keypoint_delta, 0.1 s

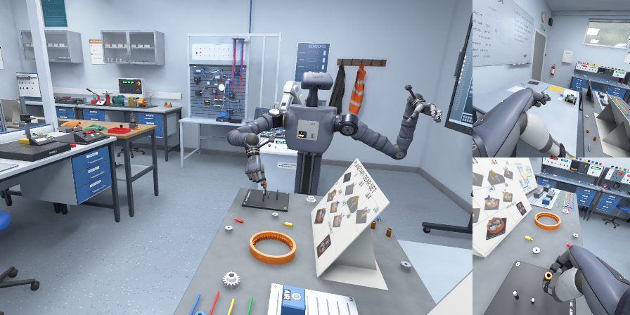R 140 466 1182, 41 91 -11, -32 3 -95, 3, tips 15 34 124, 16 59 125, 6 45 63, -10 43 56, -22 41 51. L 884 167 1323, -59 60 -54, -46 30 83, 96, tips 15 12 123, 21 -106 124, 4 -106 125, -13 -107 122, -28 -104 102. Base. Camera 562, 1 28 96, 100 -3 0

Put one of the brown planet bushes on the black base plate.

R500504502497501492500500500t501508498i501491497m500500500r500500500l500500500 L500500500 B500500500
